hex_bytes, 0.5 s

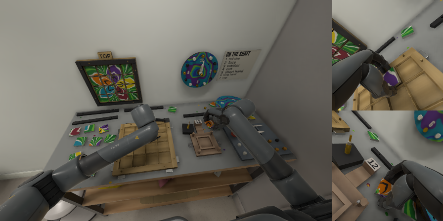R 248 532 455, -1 100 1, -37 -1 93, 51, tips 17 11 124, 26 78 125, 6 78 125, -13 40 67. L -83 516 419, -1 100 0, 13 0 -99, 48, tips 16 -14 124, 26 -78 124, 6 -79 124, -14 -43 56. Base. Camera 548, 0 69 72, 100 0 0

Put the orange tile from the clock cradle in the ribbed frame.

7FD8007E7800800800AC280080E8027FA7E38018007E180180080080075B7FA7217EC7FF8C85E48118488008087BA7FF8007B78017FF819859800800800
